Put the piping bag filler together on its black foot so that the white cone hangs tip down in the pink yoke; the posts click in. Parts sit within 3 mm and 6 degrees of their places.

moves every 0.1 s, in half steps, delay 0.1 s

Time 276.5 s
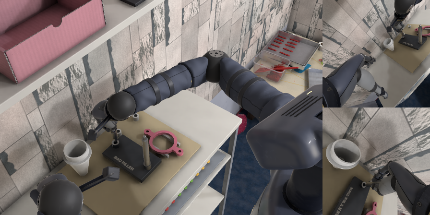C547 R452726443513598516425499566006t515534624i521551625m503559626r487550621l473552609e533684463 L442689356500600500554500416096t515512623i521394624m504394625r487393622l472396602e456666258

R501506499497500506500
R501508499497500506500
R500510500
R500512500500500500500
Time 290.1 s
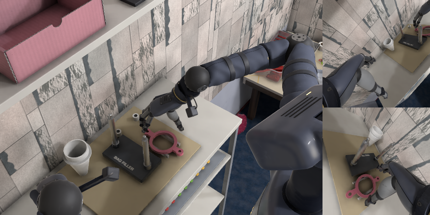C547 R493737448500600500400500498096t515488623i521605624m504606626r488606621l472604602e593679473 L442689356500600500554501416096t515512623i521394624m504394625r487393622l472396602e456666258

R500542500499488501500
R500520500500494500500
hold
R500500500
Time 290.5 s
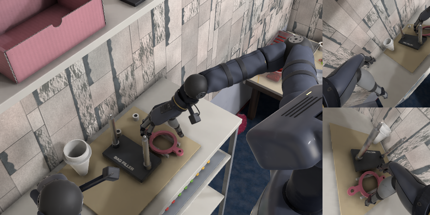C547 R493743448500600500400500492096t515488623i521605624m504606626r488606621l472604602e593680473 L442689356500600500554500416096t515512623i521394624m504394625r487393622l472396602e456666258

hold
R500502500
R500512497
R500522497
R499524499
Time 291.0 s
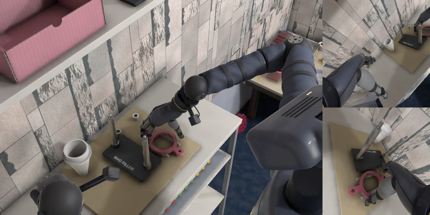C547 R493744447500600500400500492096t515488623i521605624m504606626r488606621l472604602e593681473 L442689356500600500554500416096t515512623i521394624m504394625r487393622l472396602e456666258

R499522499
R500514497
R501504499
hold
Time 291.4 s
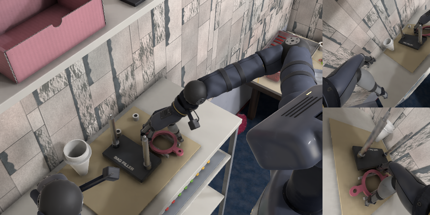C547 R493748447500600500400500492096t515488623i521605624m504606626r488606621l472604602e592682473 L442689356500600500554500416096t515512623i521394624m504394625r487393622l472396602e456666258

hold
R500500500t500509501i500495501m500496499r500494500l500497502
R500502500
Rt500508501i500493501m500496500r500494500l500497502
Rt500506500i500495500m500494500r500494500l500497502
R500500500t500501500i500499500r500494500l500496502
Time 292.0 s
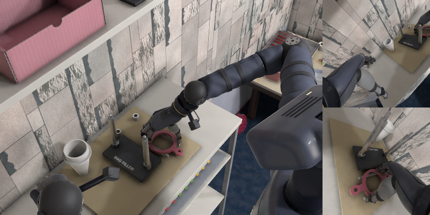C547 R493748447500600500400500492089t515496624i521600625m504601625r488600621l472601604e592682473 L442689356500600500554500416096t515512623i521394624m504394625r487393622l472396602e456666258

Rt500503500i500499500m500499500l500495502
Rt500507501i500496501m500499500
Rt500512502i500493502m500498501
Rt500513502i500492502m500497501
Rt500513501i500491501m500495500r500497501
